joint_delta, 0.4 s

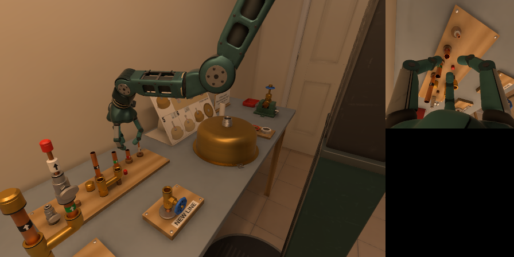R joints -22 16 73 -20 -54 -147, 510 144 102, 0 0 -100, -100 6 0, 38, tips 0 -27 152, 23 13 152, -24 14 153. Torso joints 840. Base. Camera -42 510 467, 51 -74 -44, -82 -57 1

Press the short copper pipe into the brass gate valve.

R509515459496534503501t500500500i500500499m500500500 B500500500
